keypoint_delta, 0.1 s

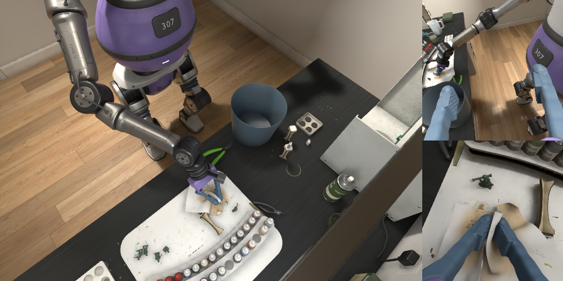R 29 841 257, 42 79 -44, -72 0 -69, 2. L 146 430 799, -76 46 -46, -57 -13 81, 100. Camera 862, 1 87 49, 100 -1 0

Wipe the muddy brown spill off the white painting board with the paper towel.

R497504514503498500496498495 L500500500
